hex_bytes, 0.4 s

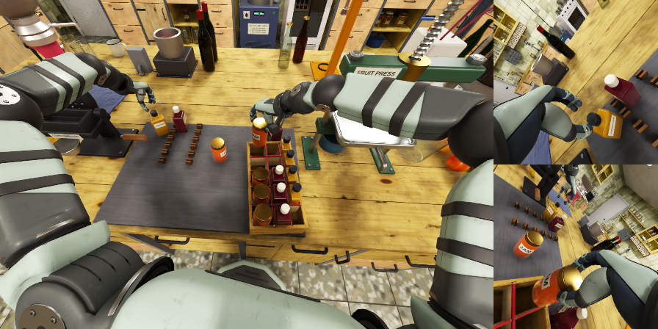R 45 418 445, -9 99 12, -65 -15 75, 45, tips 12 11 105, 21 68 105, 6 68 105, -9 35 47. L -375 449 583, 0 100 0, -8 0 -100, 35, tips 12 -15 105, 20 -63 106, 6 -63 106, -8 -34 55. Base. Head 13 56. Camera 620, 0 83 56, 100 0 0

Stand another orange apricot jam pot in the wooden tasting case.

86678E89F8058088089FB8008008008008008008008008008008008007FD7F88088008008008E7800800800800800800800800800800800800800800800800800
